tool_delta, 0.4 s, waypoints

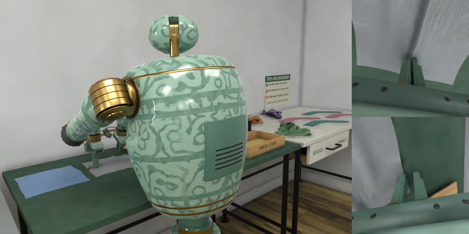R -322 446 1458, -25 92 29, -52 -38 76, 14. L -395 453 1279, 0 100 0, 59 0 -81, 2. Base. Camera 466, -1 18 98, 100 3 0

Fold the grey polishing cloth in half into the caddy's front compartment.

R503510505 L500500503500500500498 B500500500
